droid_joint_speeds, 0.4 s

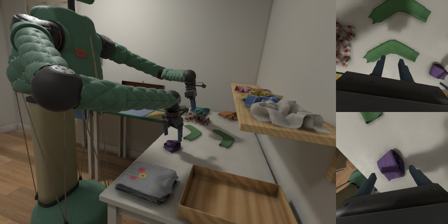R joints 70 33 -91 106 -110 71 12, 700 3 853, 5 19 -98, 89 -45 -4, 91. L joints 58 58 -66 114 -119 84 53, 744 314 953, 26 0 -97, 0 -100 0, 36. Torso joints 752. Base. Camera 931 -849 1213, -29 92 -25, 94 32 8

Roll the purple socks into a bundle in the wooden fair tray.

[0.01, -0.03, -0.07, -0.06, 0.06, -0.07, -0.68, 0.11, 0.00, 0.00, 0.00, 0.00, 0.00, 0.00, 0.00, 0.67, 0.000, 0.000, 0.000, 0.000]
